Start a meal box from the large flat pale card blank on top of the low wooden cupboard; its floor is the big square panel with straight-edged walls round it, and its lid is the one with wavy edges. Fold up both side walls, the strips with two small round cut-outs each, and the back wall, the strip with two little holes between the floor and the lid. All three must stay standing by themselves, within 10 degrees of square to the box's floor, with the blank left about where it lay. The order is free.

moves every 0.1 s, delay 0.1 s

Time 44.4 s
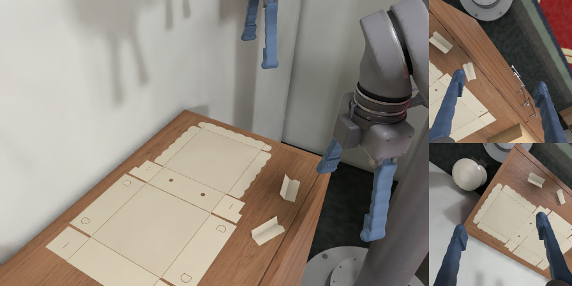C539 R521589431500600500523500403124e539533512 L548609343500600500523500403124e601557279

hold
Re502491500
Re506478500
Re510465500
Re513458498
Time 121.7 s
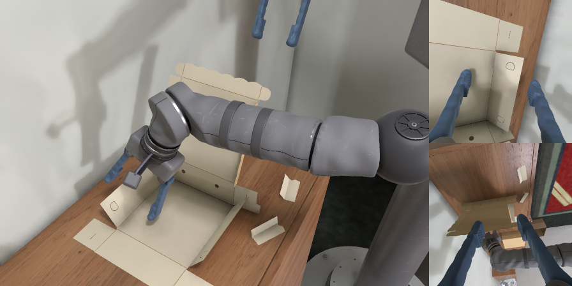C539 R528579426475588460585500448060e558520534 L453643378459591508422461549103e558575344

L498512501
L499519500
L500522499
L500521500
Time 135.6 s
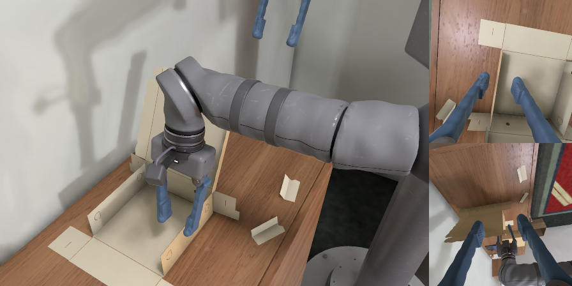C539 R528579426475588460585500448060e558520535 L480630352488599489415496552067e562562322

L486457479517501502530
L487469481514501502500
L491483487
hold
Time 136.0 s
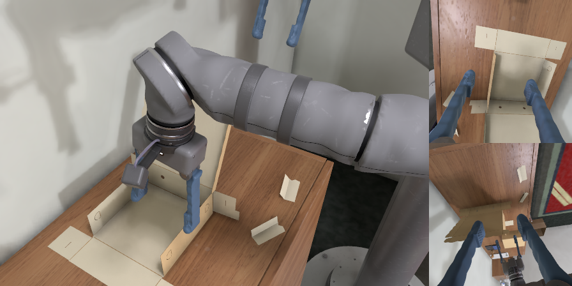C539 R528579426475588460585500448060e558520535 L475617346486599507415485551100e564559317

hold
hold
L500500499
hold
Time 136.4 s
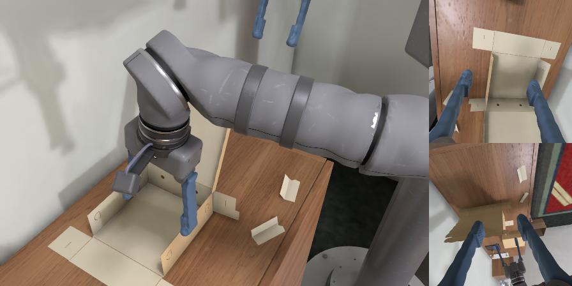C539 R528579426475588460585500448060e558520534 L474616345486599509416483551100e564559317

hold
hold
hold
hold
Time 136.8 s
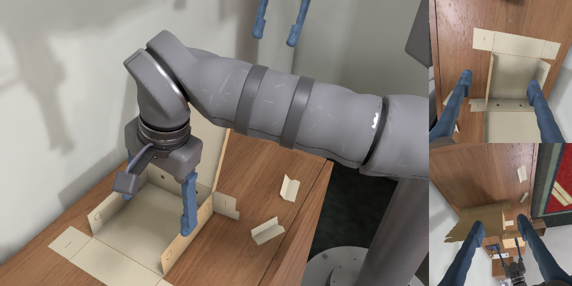C539 R528579426475588460585500448060e558520534 L475616345486599509416483551100e564559317

hold
hold
hold
hold
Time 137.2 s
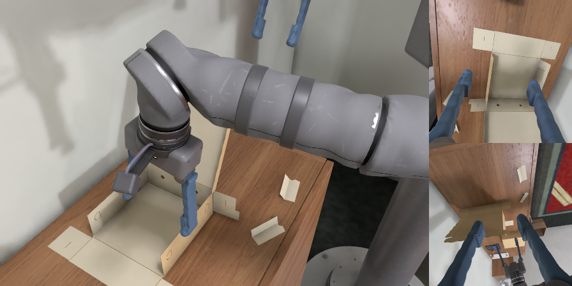C539 R528579426475588460585500448060e558520534 L475616345486599508416483551100e564559317

done
